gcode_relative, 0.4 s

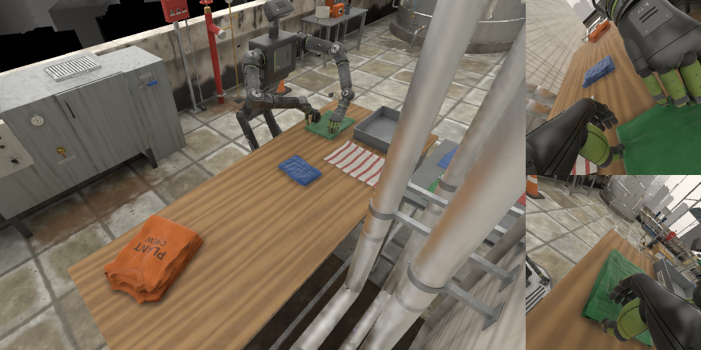R 404 -58 63, 1 4 -100, 3 100 4, 35, tips 15 22 124, 21 72 125, 4 72 125, -12 73 122, -28 75 109. L 555 -28 65, -1 -1 -100, -11 99 -1, 36, tips 15 -21 124, 21 -73 125, 4 -72 125, -13 -73 122, -27 -75 109. Base. Camera 1356 -1382 1113, -54 49 -68, 70 71 -4

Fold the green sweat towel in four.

T1 G91 G1 X0.4 Y8.6 Z-11.7 A0.6 B0.2 C2.6 S35.6
T2 G91 G1 X-0.2 Y-9.0 Z-11.5 A0.7 B0.2 C-2.6 S36.2
